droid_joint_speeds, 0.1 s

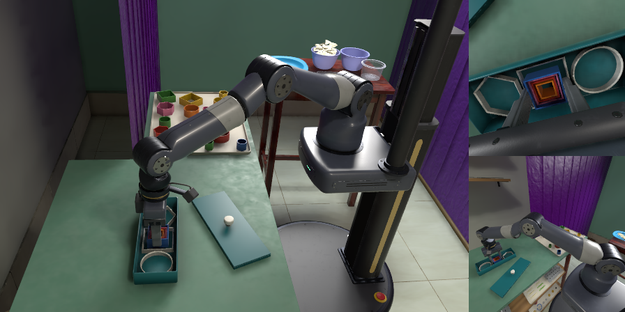R joints -31 75 28 0 77 32, 631 343 35, 0 0 -100, 2 100 0, 49. Torso joints 486. Base. Camera 581 1075 754, -14 -82 -56, -99 13 6

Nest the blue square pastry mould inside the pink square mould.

[0.00, 0.01, 0.02, 0.00, -0.02, 0.00, 0.64, 0.000, 0.000, 0.000, 0.00]
